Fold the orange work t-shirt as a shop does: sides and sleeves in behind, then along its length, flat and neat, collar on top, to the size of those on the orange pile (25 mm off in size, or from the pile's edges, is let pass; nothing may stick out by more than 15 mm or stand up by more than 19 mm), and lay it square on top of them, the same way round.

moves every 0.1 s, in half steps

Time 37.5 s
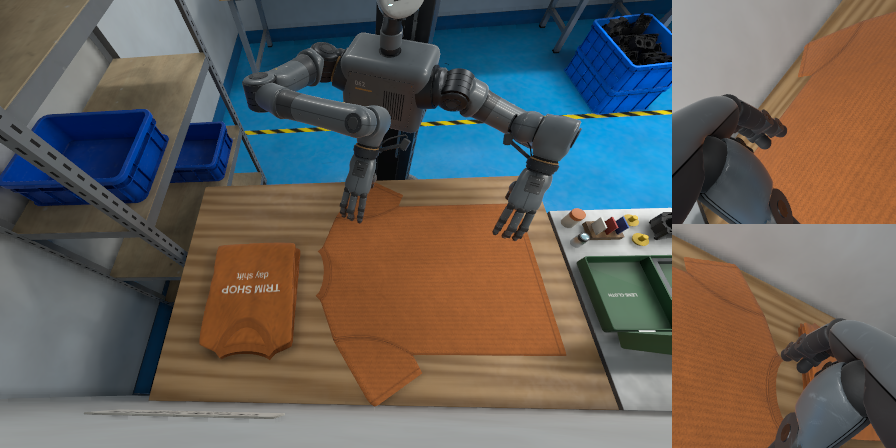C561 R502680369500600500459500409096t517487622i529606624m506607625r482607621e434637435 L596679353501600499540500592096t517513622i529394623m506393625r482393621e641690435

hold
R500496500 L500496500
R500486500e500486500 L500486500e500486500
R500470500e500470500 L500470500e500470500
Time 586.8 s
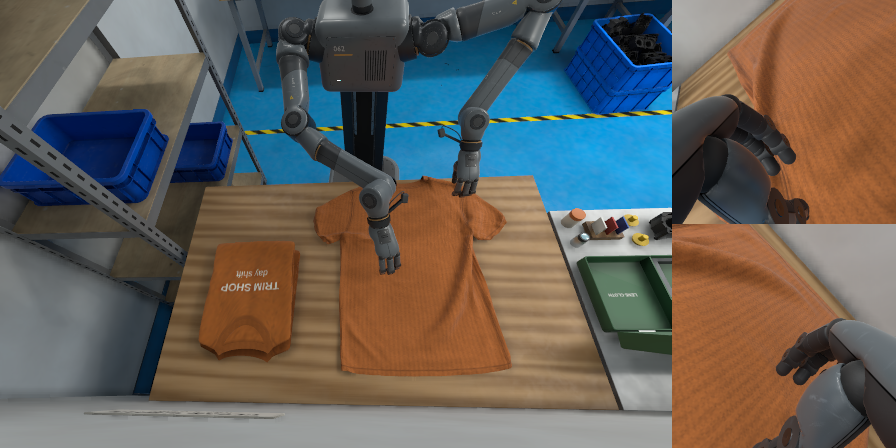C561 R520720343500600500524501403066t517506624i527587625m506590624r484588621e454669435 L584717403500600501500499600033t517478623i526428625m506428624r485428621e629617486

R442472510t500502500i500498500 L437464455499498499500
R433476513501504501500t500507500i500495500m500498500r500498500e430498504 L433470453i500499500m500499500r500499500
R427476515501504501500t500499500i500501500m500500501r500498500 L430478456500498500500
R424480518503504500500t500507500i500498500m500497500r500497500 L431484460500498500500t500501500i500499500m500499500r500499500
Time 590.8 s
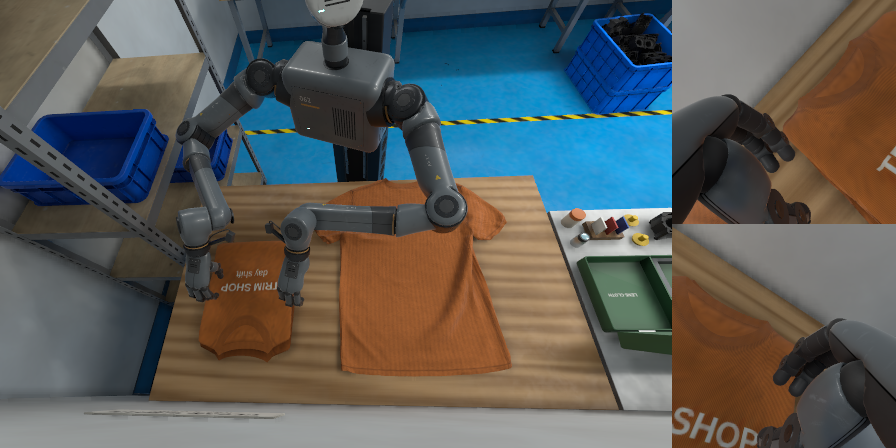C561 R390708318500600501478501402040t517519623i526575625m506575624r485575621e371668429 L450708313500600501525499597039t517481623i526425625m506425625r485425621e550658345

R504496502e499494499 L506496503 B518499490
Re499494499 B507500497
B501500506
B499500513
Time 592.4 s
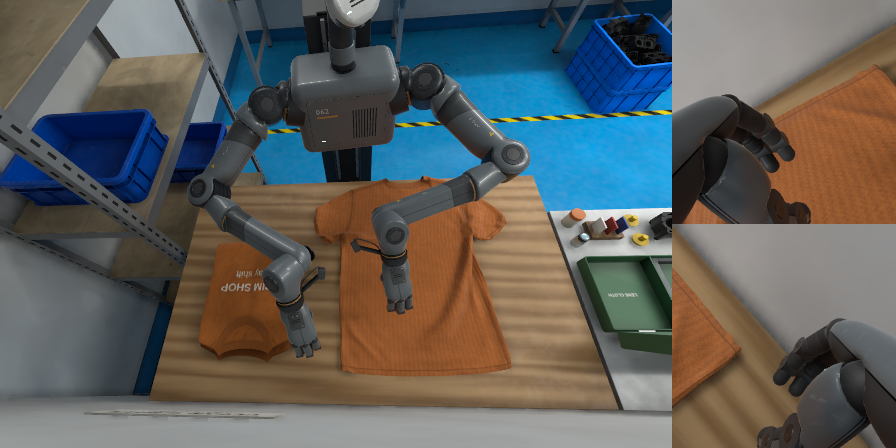C561 R469708283499600501528501404040t517519623i526575625m506575624r485575621e395668372 L524707308500600500475499597039t517481623i526425625m506425625r485425621e592658379

B500500582
B500500582
B500500582
B500500582
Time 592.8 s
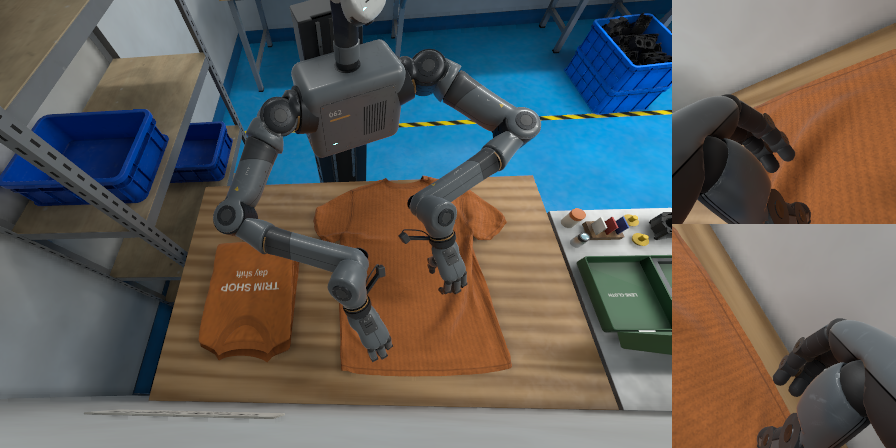C561 R512708283499600501551501414040t517519623i526575625m506575624r485575621e418668351 L559707321499600500451499587039t517481623i526425625m506425625r485425621e607658407

B500500578
B500500575
B500500571
B500500566
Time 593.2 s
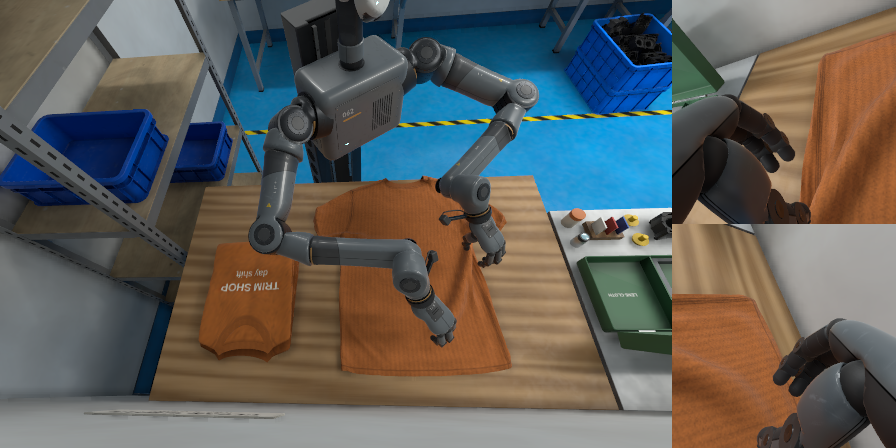C561 R549708292499600501569501428040t517519623i526575625m506575624r485575621e443668337 L586707340499600500433499574039t517481623i526425625m506425625r485425621e614658435

B500500560
B500500554
R497500500 L497500500 B500500548
B500500540
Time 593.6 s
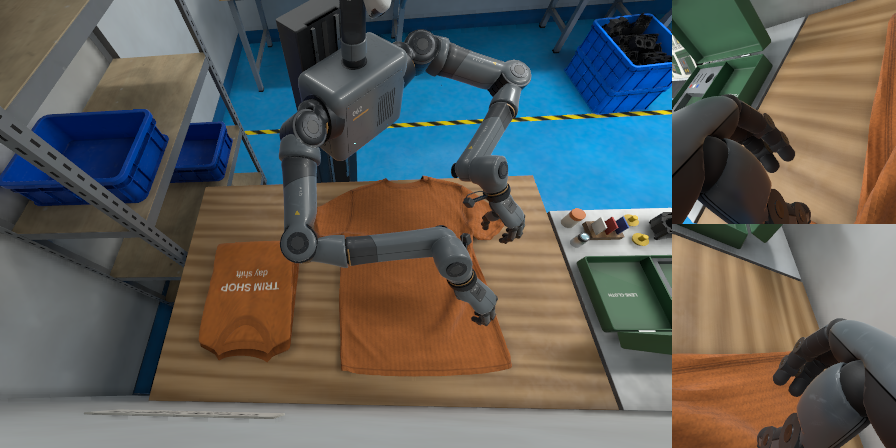C561 R571708302499600500579501439040t517519623i526575625m506575624r485575621e463668330 L601707355499600500423499563039t517481623i526425625m506425625r485425621e615658456

B500500533
R499500499 L499498499 B500499525
L499498499500502500500 B500499517
R497500497 L497500497 B500499509
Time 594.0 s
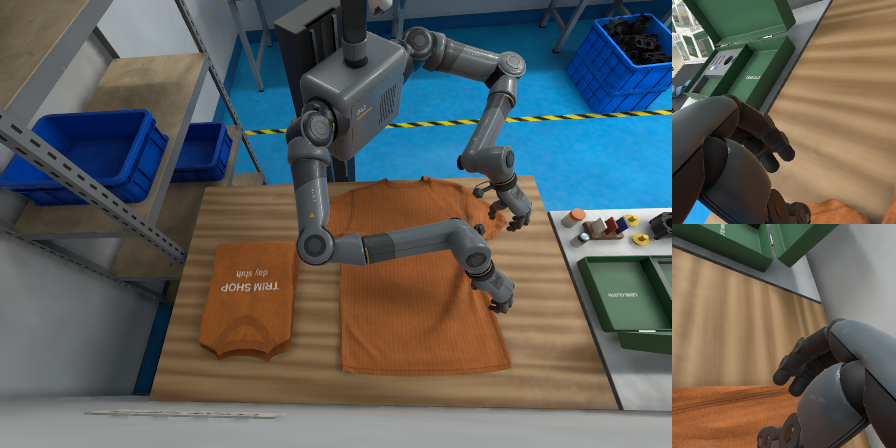C561 R584708310499600500584501446040t517519623i526575625m506575624r485575621e473668329 L609707365499600500418499557039t517481623i526425625m506425625r485425621e614658466

hold
L499500499
hold
hold
hold
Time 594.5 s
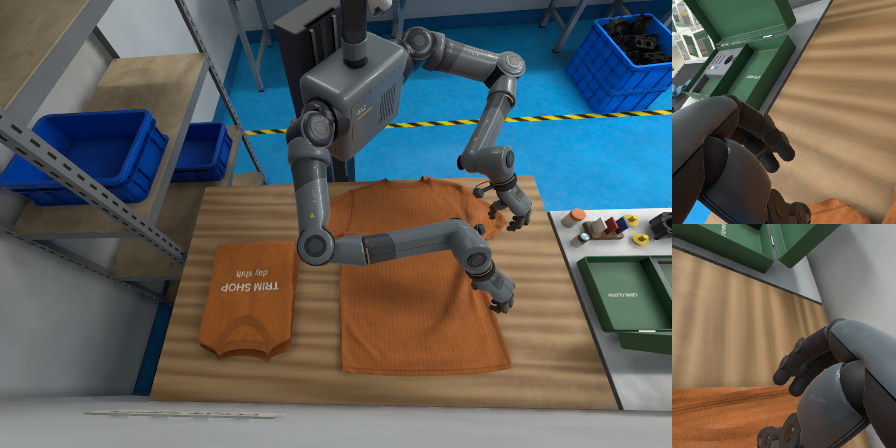C561 R584708309499600500584501446040t517519623i526575625m506575624r485575621e473668328 L609707364499600500418499557039t517481623i526425625m506425625r485425621e614658467

R509500483500498500500 L507502505500502500500
R517500465500496500500 L511506509500504500500t500501500
R523502454500494500500 L516508512500504500500
R526504449500492500500 L519510512500504500500
